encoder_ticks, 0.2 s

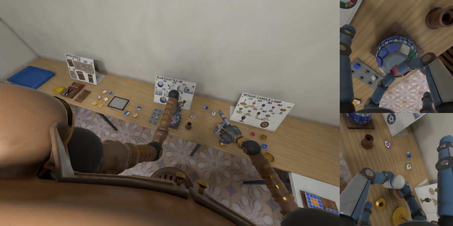R joints -74 -46 52 126 30 -45 97, 570 -228 255, 65 37 -67, 50 -87 0, 26, tips 0 -22 178, 127 0 173, 0 23 179, -116 0 177. L joints -36 17 37 88 -11 -101 88, 643 167 127, 0 1 -100, -1 -100 -1, 15, tips 0 17 163, 122 0 174, 0 -18 162, -128 0 172. Torso joints 609. Base. Head 18 57. Camera 102 19 1040, 51 17 -84, 31 -95 0
1202,1520,2643,3482,2386,1538,3149,26,0,-22,178,127,0,173,0,23,179,-116,0,177,1634,2242,2467,3048,1925,897,3049,15,0,17,163,122,0,174,0,-18,162,-128,0,172,609,0,0,2048,2252,2700

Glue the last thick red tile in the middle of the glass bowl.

1202,1520,2644,3482,2387,1539,3149,11,0,-12,173,130,0,170,0,9,172,-115,0,177,1635,2241,2468,3049,1930,897,3047,1,0,14,161,122,0,174,0,-14,160,-132,0,169,609,0,0,2048,2251,2700
